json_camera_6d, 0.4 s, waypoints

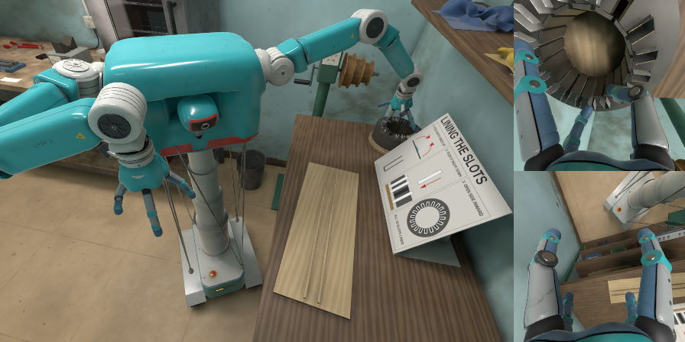R -210 64 521, -3 70 71, 95 -19 24, 126, tips 0 -73 123, 72 0 123, 0 72 123, -72 0 123. L 618 -234 1112, 18 57 80, -87 48 -15, 33, tips 0 23 123, 96 0 108, 0 -23 123, -96 0 108. Base. Camera 1605, 3 -71 -71
{"right": {"position": [-0.210, 0.064, 0.521], "rotation": [-0.306, -0.683, 0.663, 0.952, -0.194, 0.239], "gripper": 0.126, "thumb": [0.000, -0.073, 0.123], "index": [0.072, 0.000, 0.123], "middle": [0.000, 0.072, 0.123], "ring": [-0.072, 0.000, 0.123]}, "left": {"position": [0.618, -0.234, 1.112], "rotation": [0.468, 0.666, -0.580, -0.866, 0.477, -0.151], "gripper": 0.033, "thumb": [0.000, 0.023, 0.123], "index": [0.096, 0.000, 0.108], "middle": [0.000, -0.023, 0.123], "ring": [-0.096, 0.000, 0.108]}, "base": [0.000, 0.000, 0.000]}

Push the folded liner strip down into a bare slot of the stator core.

{"right": {"position": [-0.210, 0.064, 0.521], "rotation": [-0.306, -0.684, 0.662, 0.951, -0.194, 0.239], "gripper": 0.126, "thumb": [0.000, -0.073, 0.123], "index": [0.072, 0.000, 0.123], "middle": [0.000, 0.072, 0.123], "ring": [-0.072, 0.000, 0.123]}, "left": {"position": [0.617, -0.238, 1.117], "rotation": [0.468, 0.666, -0.580, -0.866, 0.477, -0.151], "gripper": 0.033, "thumb": [0.000, 0.023, 0.123], "index": [0.096, 0.000, 0.108], "middle": [0.000, -0.023, 0.124], "ring": [-0.096, 0.000, 0.109]}, "base": [0.000, 0.000, 0.000]}
